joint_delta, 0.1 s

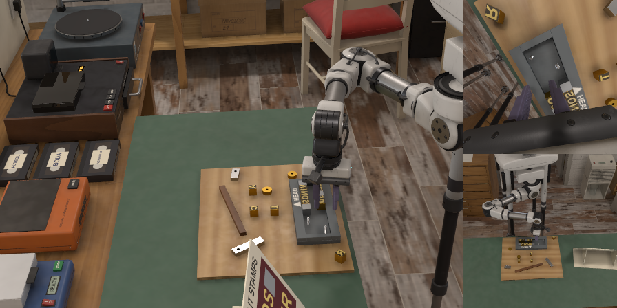R joints 79 90 -83 140 -85 95 -2, 545 -48 73, 0 0 -100, 90 -44 0, 32. Torso joints 630. Base. Camera 1080 1266 1150, -19 -81 -55, -96 26 -5

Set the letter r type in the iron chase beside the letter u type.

R384519491491506480769502 B500500500
